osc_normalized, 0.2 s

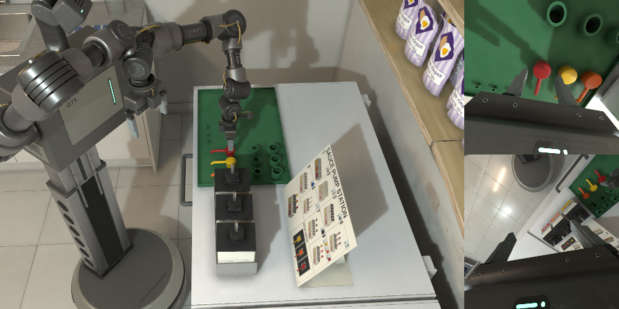R 313 48 542, 0 0 -100, 0 100 0, 110. L 290 481 71, 1 1 -100, 61 -79 0, 54. Base. Camera 1050 -587 1434, -39 55 -74, 82 58 0

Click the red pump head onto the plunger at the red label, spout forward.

[0.000, 0.000, 0.000, 0.000, 0.000, 0.000, -1.00, -0.005, -0.002, -0.095, 0.000, 0.000, 0.000, 0.01, 0.000, 0.000, 0.000]
